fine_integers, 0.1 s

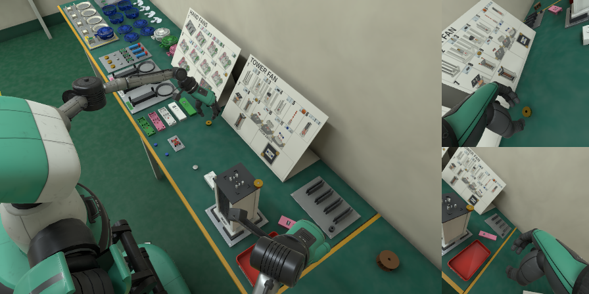R 447 -359 333, 0 0 -100, 98 18 0, 33, tips 15 23 124, 23 71 125, 6 71 125, -10 40 66, -22 39 59. L 633 330 53, 1 0 -100, -70 71 0, 33, tips 15 -23 124, 24 -71 125, 6 -71 125, -10 -40 66, -22 -39 60. Base. Camera 214 -474 985, 31 53 -79, 84 -55 -4
44730,-35878,33331,20145,24073,59,3268,1514,2303,12381,2338,7065,12497,593,7077,12488,-982,4031,6567,-2156,3905,5927,63287,32969,5269,-11909,28997,-18,3283,1508,-2327,12442,2360,-7089,12520,603,-7131,12489,-991,-4027,6605,-2166,-3886,5975,0,0,0

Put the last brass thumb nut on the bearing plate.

44751,-35877,33316,20146,24075,56,3308,1523,2281,12383,2334,7060,12499,590,7083,12484,-995,4072,6500,-2100,3920,5918,62824,32345,2923,-11924,29004,-83,3285,1518,-2304,12445,2358,-7095,12518,604,-7153,12514,-1069,-4033,6617,-2132,-3888,6038,-5,0,0
